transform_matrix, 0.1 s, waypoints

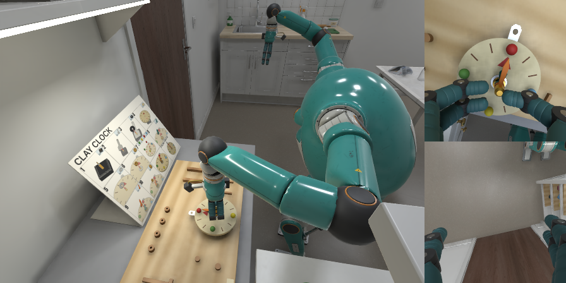R 386 -471 263, 0 0 -100, 0 100 0, 126, tips 0 -75 146, 12 74 147, -12 74 147. L 359 469 75, -1 0 -100, 43 -90 0, 15, tips 0 17 129, 12 -16 130, -12 -16 130. Base. Camera 208 841 645, 30 -73 -61, -93 -36 -3
right matrix: -1.000 0.001 0.000 0.386 0.001 1.000 0.000 -0.471 0.000 0.000 -1.000 0.263; gripper: 0.126; thumb: 0.000 -0.075 0.146; index: 0.012 0.074 0.147; middle: -0.012 0.074 0.147
left matrix: 0.901 0.434 -0.008 0.359 0.434 -0.901 0.001 0.469 -0.007 -0.004 -1.000 0.075; gripper: 0.015; thumb: 0.000 0.017 0.129; index: 0.012 -0.016 0.130; middle: -0.012 -0.016 0.130
base: 0.000 0.000 0.000

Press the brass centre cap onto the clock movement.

right matrix: -1.000 0.002 0.000 0.386 0.002 1.000 -0.001 -0.471 0.000 -0.001 -1.000 0.263
left matrix: 0.897 0.441 -0.010 0.355 0.441 -0.897 0.002 0.478 -0.008 -0.006 -1.000 0.076; middle: -0.012 -0.015 0.130
base: 0.000 0.000 -0.001
